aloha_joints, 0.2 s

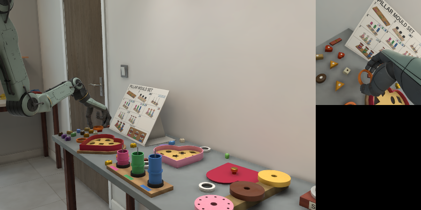R joints -18 9 94 -24 -74 41, 623 110 875, 1 0 -100, 92 -38 1, 51, tips 19 20 149, 31 90 150, 8 90 149, -13 50 68. Torso joints 745. Base. Camera -401 -1114 1262, 77 61 -17, 62 -79 -1
[-0.319, 0.158, 1.641, -0.422, -1.297, 0.723, 0.44, 0.019, 0.020, 0.149, 0.031, 0.090, 0.150, 0.008, 0.090, 0.149, -0.013, 0.050, 0.068, 0.745, 0.000, 0.000, 0.000]

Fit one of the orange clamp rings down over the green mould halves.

[-0.250, 0.101, 1.781, -0.379, -1.350, 0.625, 0.31, 0.020, 0.031, 0.147, 0.030, 0.085, 0.149, 0.008, 0.085, 0.148, -0.014, 0.051, 0.067, 0.745, 0.000, 0.000, 0.000]
